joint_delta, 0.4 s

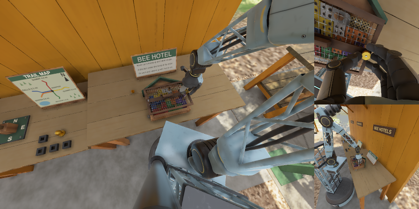R joints -33 5 -8 138 -3 35 65, 433 161 142, 4 -3 -100, 78 -62 5, 23, tips 0 -25 175, 30 7 177, 0 21 178, -30 8 177. Torso joints 451. Base. Camera -4 224 759, 39 14 -91, 34 -94 0

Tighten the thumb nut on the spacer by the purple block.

R492503492496498506595483t500525489i500490495m500485495r500490495 B500500500
